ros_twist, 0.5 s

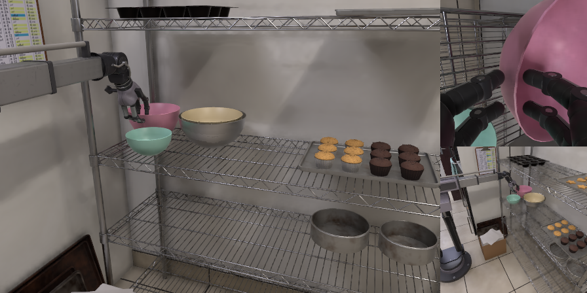R 4 955 107, -2 54 -84, -4 84 54, 17, tips 19 -16 147, 18 17 147, -18 17 147, -18 -18 146. Camera 783 -200 448, -35 88 -32, 93 37 -1

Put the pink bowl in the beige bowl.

twist: {linear: {x: -0.001, y: 0.002, z: -0.009}, angular: {x: -0.07, y: 0.00, z: 0.00}}
gripper: {position: 0.000}
thumb: {thumb_x: 0.000, thumb_y: 0.015, thumb_z: 0.000}
index: {index_x: 0.000, index_y: -0.015, index_z: 0.000}
middle: {middle_x: 0.000, middle_y: -0.015, middle_z: 0.000}
ring: {ring_x: 0.000, ring_y: 0.015, ring_z: 0.000}
